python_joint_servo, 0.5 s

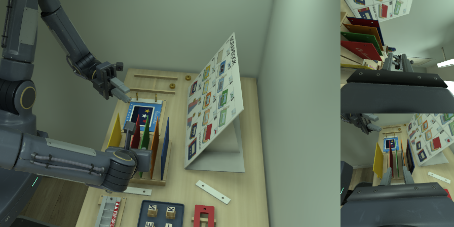R joints -23 47 -4 82 47 57 73, 488 128 181, -14 81 -57, 98 17 1, 31. L joints 87 16 29 132 82 74 -73, 379 324 202, 87 -50 0, 0 1 100, 26. Torso joints 465. Base. Camera 784 -551 966, -21 72 -66, 95 30 2
right.servo_j([-0.404, 0.813, -0.074, 1.438, 0.829, 0.997, 1.268])
right.gripper.move(0.031)
left.servo_j([1.514, 0.286, 0.506, 2.307, 1.437, 1.291, -1.268])
left.gripper.move(0.026)
torso.move(0.465)
base.move(0.000, 0.000, 0.000)

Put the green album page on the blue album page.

right.servo_j([-0.385, 0.893, -0.047, 1.447, 0.853, 0.941, 1.191])
right.gripper.move(0.015)
